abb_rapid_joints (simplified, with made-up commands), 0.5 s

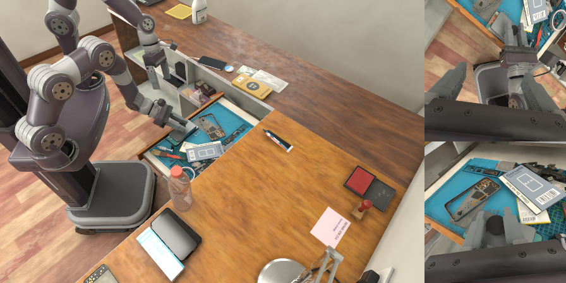R joints -53 40 33 98 69 -57 170, 460 47 63, 86 -17 -49, -20 -98 0, 29. L joints 7 3 10 126 30 38 133, 376 161 214, 16 -29 -94, -30 -93 23, 94. Torso joints 545. Camera 567 -681 889, 2 61 -79, 100 -2 1
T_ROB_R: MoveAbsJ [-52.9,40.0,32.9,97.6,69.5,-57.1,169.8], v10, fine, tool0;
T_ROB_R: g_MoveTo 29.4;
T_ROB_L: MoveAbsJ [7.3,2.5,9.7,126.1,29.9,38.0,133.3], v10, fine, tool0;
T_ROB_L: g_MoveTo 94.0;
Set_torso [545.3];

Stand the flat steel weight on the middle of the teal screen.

T_ROB_R: MoveAbsJ [-53.0,41.2,33.1,96.6,69.3,-57.4,170.3], v20, fine, tool0;
T_ROB_R: g_MoveTo 19.0;
T_ROB_L: MoveAbsJ [7.4,2.6,9.7,126.0,29.9,38.0,133.2], v10, fine, tool0;
